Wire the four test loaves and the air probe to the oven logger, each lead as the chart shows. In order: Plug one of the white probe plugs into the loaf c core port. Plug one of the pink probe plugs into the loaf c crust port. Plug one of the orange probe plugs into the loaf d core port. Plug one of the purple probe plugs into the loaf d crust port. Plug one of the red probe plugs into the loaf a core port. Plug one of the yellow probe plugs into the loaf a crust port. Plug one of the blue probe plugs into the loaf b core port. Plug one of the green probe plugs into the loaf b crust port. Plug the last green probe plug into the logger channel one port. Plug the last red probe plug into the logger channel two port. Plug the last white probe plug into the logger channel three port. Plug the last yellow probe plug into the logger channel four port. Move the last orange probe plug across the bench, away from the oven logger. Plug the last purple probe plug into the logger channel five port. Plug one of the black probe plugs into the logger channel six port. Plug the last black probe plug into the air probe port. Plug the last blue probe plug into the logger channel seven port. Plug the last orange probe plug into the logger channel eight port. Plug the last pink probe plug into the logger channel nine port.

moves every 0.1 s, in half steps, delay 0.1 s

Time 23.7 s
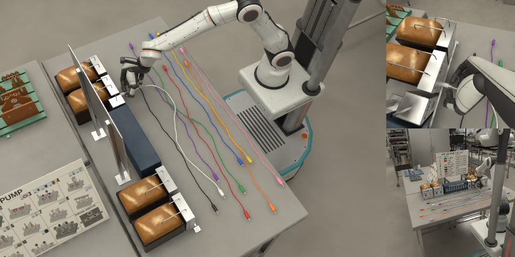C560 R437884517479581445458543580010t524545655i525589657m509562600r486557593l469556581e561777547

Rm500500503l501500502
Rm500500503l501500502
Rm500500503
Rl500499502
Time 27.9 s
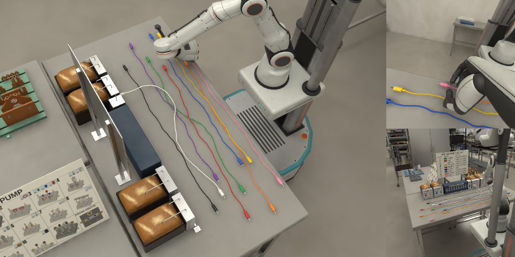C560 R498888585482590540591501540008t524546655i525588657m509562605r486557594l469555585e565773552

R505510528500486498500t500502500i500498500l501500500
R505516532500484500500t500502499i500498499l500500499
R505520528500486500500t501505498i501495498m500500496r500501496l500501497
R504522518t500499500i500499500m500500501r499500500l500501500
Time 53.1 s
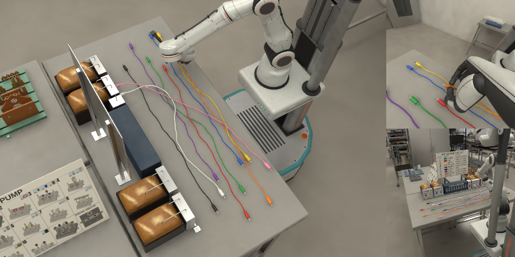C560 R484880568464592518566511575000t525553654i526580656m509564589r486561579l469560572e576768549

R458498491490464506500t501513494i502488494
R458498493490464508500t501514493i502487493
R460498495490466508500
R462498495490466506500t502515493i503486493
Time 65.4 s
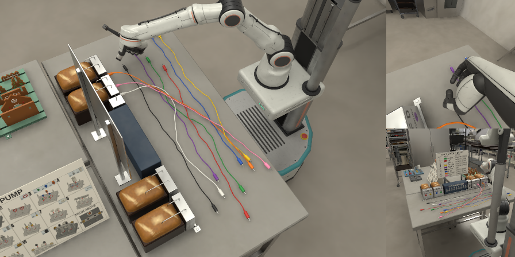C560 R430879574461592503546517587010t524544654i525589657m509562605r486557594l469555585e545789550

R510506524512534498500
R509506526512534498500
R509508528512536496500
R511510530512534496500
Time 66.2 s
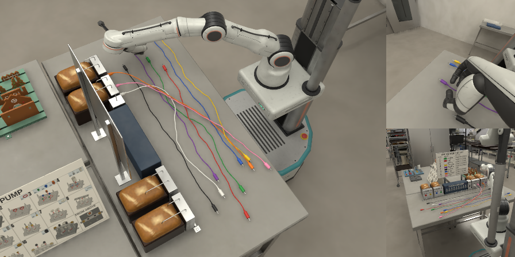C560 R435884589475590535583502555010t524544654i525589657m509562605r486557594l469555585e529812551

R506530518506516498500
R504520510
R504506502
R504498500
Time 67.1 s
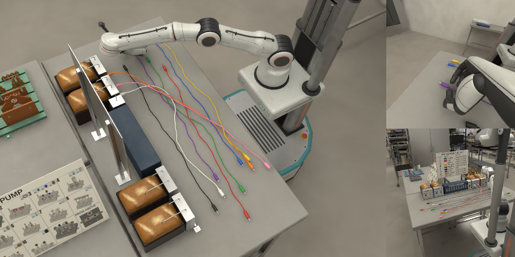C560 R436889593478590538586500551010t524544654i525589657m509562605r486557594l469555585e526819553

R505528526
R502528516
R502526506
R502516500
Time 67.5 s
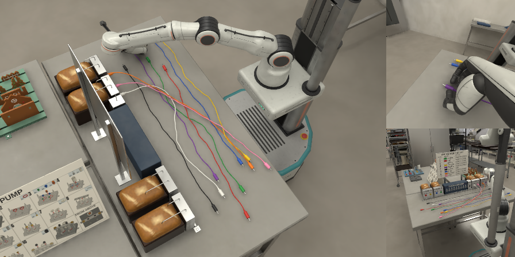C560 R436895598478590538586500551010t524544654i525589657m509562605r486557594l469555585e525821555

hold
hold
Rt500504501i500496501
R504506500500500500500
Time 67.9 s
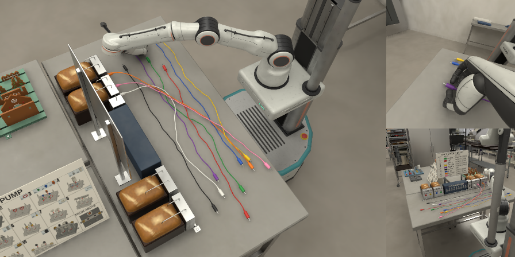C560 R436896598477590538586500551008t525545654i525588656m509562605r486557594l469555585e525820555

Ri500496501
Rt499503500i500496500
Ri500496500
Rt499503500i500496500
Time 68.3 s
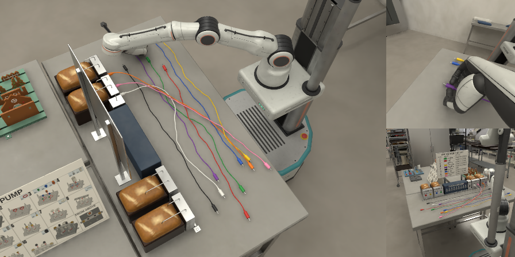C560 R436896598477590538586501551001t525550654i526582656m509562605r486557594l469555585e526820555

Rt499498501i500501501
Rt500504498i501496498m500500498r500500499l501500498
Rt500509496i502491495m500499495r500500496l501501496
R502504500t501514494i503487493r500500496
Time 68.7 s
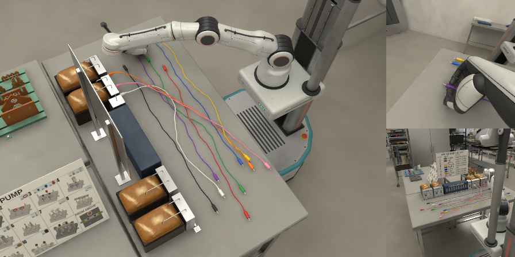C560 R436896598477590538586500551000t526551653i526580655m509562603r486557592l470556583e526820555

R502496500i502489494m500500495r500500496l501501496
R504484500t501514495i502488495m500500495r500500496l501501496
R504468500498492502500t502512495i501489495m500500496r500501496
R504454500494478504500t501507497i500493497m500500496r500501496l500501497
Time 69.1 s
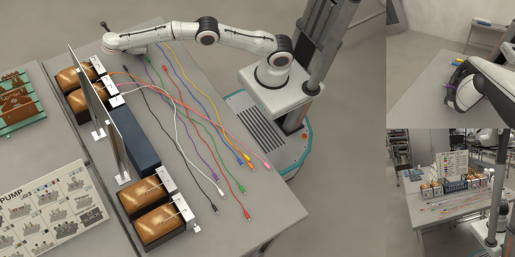C560 R436892598475590535584502555000t525552654i527579656m509562596r486558586l470557578e527817555

R506450496490470504500t501505497i500495497m500500496r500501496l500501497
R506456490490468504500t502507497i501493497m500500496r499501496l500501497
R504464484490466506500t502509496i502492496m500501496r499501496l500501497
R502472478490466506500t502510495i502491495r499501497
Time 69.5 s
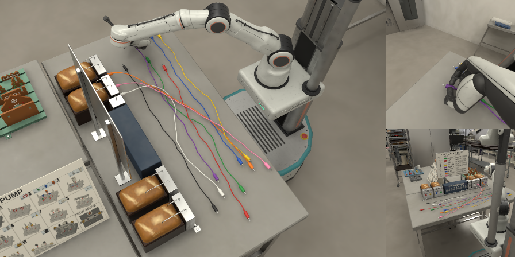C560 R435884595464591521567509574000t525552654i527579656m509562590r486559581l469559574e538798555

R502476476490466504500t502512494i502489494m500502498r500502498l500501498
R502482476488466504500t502513493i501488493
R502488478488466504500r500502499
R502490478488466506500t502515493i502486493
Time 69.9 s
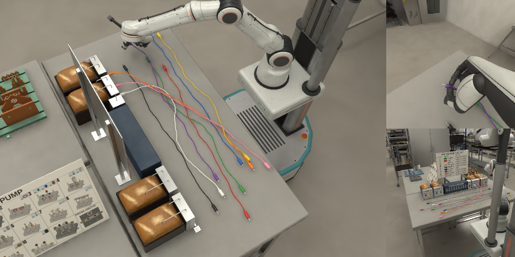C560 R435881589459591506548516586000t525552653i526579655m509564589r486560579l469560572e547786556

R502492476490466506500
R502492478490466506500
R500494478490466506500
R498496480488466504500
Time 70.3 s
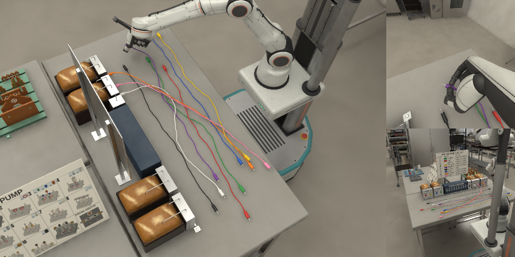C560 R434880583455589488523525594000t525552654i526579656m509564589r486561579l469560572e556779557

R498498478488466504500
R498498478488466506500
R498498478490466506500
R496498476490466506500
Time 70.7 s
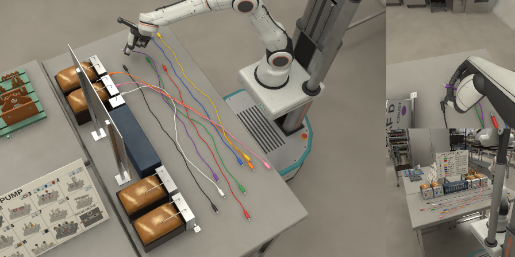C560 R433880576459585467494533594000t525552654i526579656m509564589r486561579l469560572e560776559

R493500474488466504500
R491500474488466504500
R485502472488464506500
R481504470488464506500
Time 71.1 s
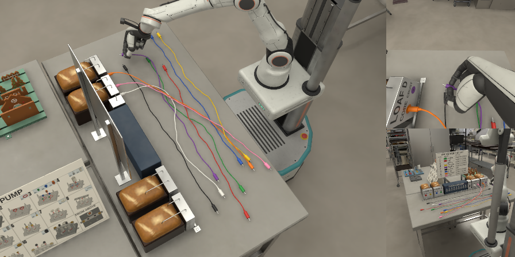C560 R431881568467581451469540586000t525552654i526579656m509564589r486561579l469560572e561776562

R477508474490470506500
R472508479492476506500
R478510484494484504500
R488504494
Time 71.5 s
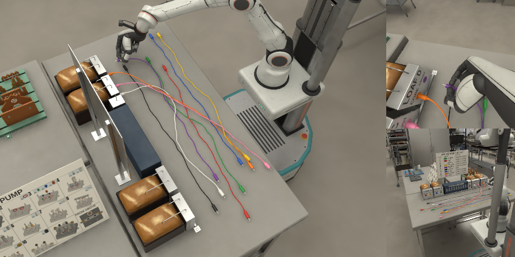C560 R426883564473577443455542578000t525552654i526579656m509564589r486561579l469560572e556779564

hold
Rt502513494i502488494
Rt502508496i501492496m500500499
Rt502506498i501495498
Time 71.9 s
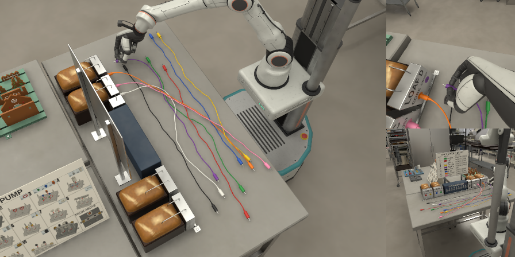C560 R425883564473577442454543578000t525552654i526579656m509564589r486561579l469560572e556780564

hold
R492496494502498496500
R472496485508492486500m500500501
R458498479510492482500t501507497i501494497
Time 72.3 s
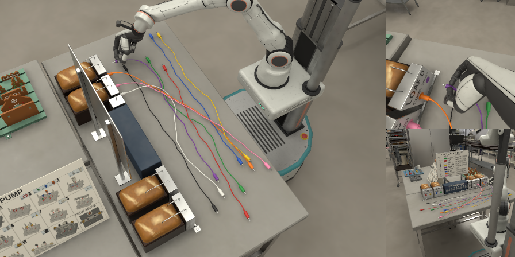C560 R421883562480581444455543578000t526552654i526579656m509564589r486561579l469560572e552782563

R456498477510492484500t501509496i501492496
R464498479508494488500t502510495i502491495
R474496485t502512494i502489494
R484498488t502513493i502488493
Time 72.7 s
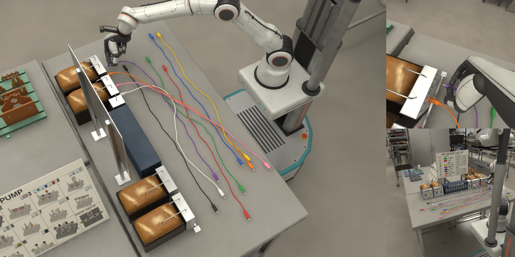C560 R414883558488584447456543579000t526552654i526579656m509564589r486561579l469560572e542792561

R490498492t503515492i503486492
R490498494t502511495i502490495m500500499
R492496494t501506497i501494497
R494498494
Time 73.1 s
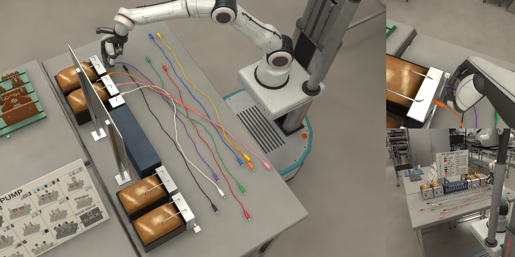C560 R412883557488584447455543579000t526552654i526579656m509564588r486561579l469560572e540794561

R496498494
R494498494i501495497
R492496494t502508496i501493496m500500501
R494496494t503510496i502492496
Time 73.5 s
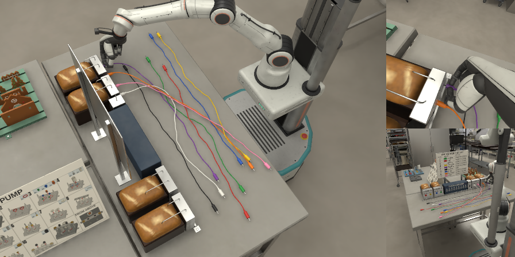C560 R411883556488584447456543579000t525552654i526579656m509564589r486561579l469560572e539796560

R498498496t503511495i502490495
Rt503513494i502489494
Rt503514493i502487493
Rt504515493
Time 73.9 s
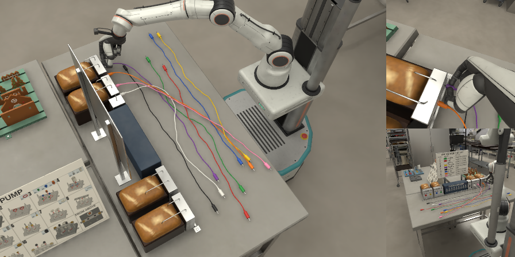C560 R410883556487584447455543579000t525552654i526579656m509564589r486561579l469560572e539796560

Rt502508497i501493497
R502498498t500499500i500499500
R508500502498502502500i500501500
R518502506496504504500t500498500i500502500
R524504508496508506500t500498500i500503500
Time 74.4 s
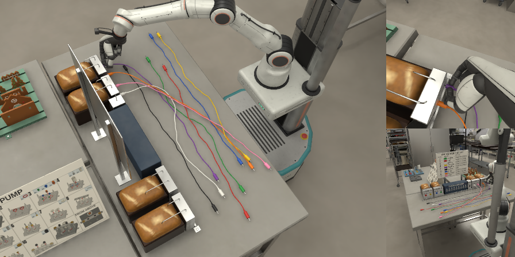C560 R412884557484583446456543579001t525550654i526581656m509564589r486561579l469560572e541793561

R524504508496510508500t500497500i500503500
R518504506498506506500t500495500i499506499m500499506r500498505l501498504
R510500504i499505500m500499508l500498504
R504498502500502500500t499499500m500500508r500496506l501497508
